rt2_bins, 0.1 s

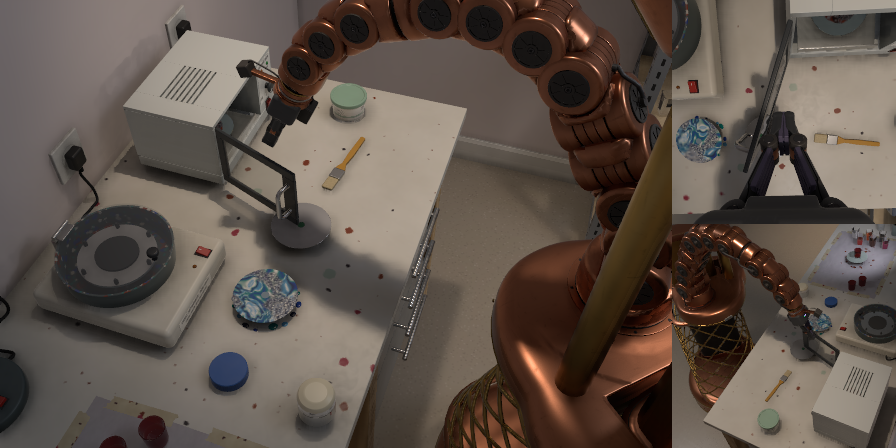R 577 412 192, 29 28 -92, 70 -71 0, 0. Camera -384 721 1090, 60 -27 -75, -43 -90 -1

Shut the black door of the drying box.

0 119 141 130 128 128 128 254
